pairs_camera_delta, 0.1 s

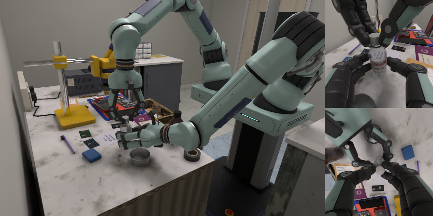R -131 31 753, -5 92 39, -95 8 -30, 11, tips 0 -18 176, 15 15 177, -15 16 177. L -132 99 780, -79 7 60, 56 -30 77, 36, tips 0 29 176, 15 -29 178, -15 -29 178. Camera 459, 5 -92 -39

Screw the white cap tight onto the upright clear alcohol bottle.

R: position x=+0 y=+1 z=-1 rotation rx=-1.1 ry=+22.1 rz=+9.4 grip=-11 thumb thumb_x=+0 thumb_y=+25 thumb_z=-12 index index_x=+0 index_y=-21 index_z=-10 middle middle_x=+0 middle_y=-22 middle_z=-10 | L: position x=+0 y=+0 z=+0 rotation rx=+0.1 ry=-0.1 rz=+0.1 grip=-15 thumb thumb_x=+0 thumb_y=-27 thumb_z=-10 index index_x=+0 index_y=+23 index_z=-8 middle middle_x=+0 middle_y=+23 middle_z=-8
